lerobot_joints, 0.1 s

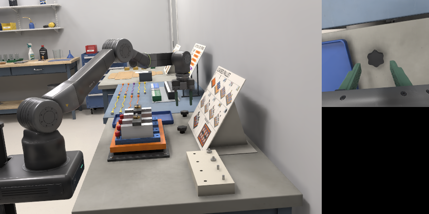R joints -47 71 23 0 86 -40, 620 503 70, 0 0 -100, 100 -5 0, 58. Torso joints 455. Base. Camera 449 -1183 454, 3 97 -23, 100 -4 -6
{"j1.pos": -46.9, "j2.pos": 70.6, "j3.pos": 22.5, "j4.pos": 0.0, "j5.pos": 86.5, "j6.pos": -40.3, "grip.pos": 53, "t1.pos": 455.0, "forward.pos": 0.0, "left.pos": 0.0, "turn_left.pos": 0.0}

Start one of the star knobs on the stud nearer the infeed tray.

{"j1.pos": -47.0, "j2.pos": 71.7, "j3.pos": 22.7, "j4.pos": 0.0, "j5.pos": 85.3, "j6.pos": -40.2, "grip.pos": 53, "t1.pos": 455.0, "forward.pos": 0.0, "left.pos": 0.0, "turn_left.pos": 0.0}
